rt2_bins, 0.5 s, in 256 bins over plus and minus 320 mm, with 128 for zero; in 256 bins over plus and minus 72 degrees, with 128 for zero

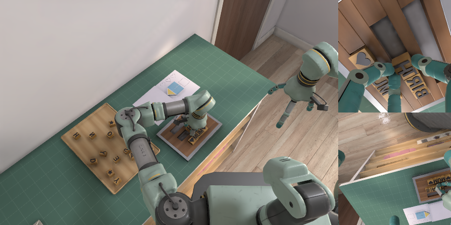R 423 -181 306, 0 0 -100, 0 100 0, 142, tips 0 -82 147, 71 41 147, -71 41 147. L 478 128 39, 6 7 -100, 66 74 9, 19, tips 0 35 147, 6 -5 146, -8 -5 147. Base. Camera -81 235 1046, 54 0 -84, 1 -100 1

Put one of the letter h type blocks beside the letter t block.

0 128 128 128 128 128 128 0 128 128 128 128 128 128 128 128 128 129 129 127 119 136 128 248 128 128 128 128 128 128 128 128 128 128 128 128
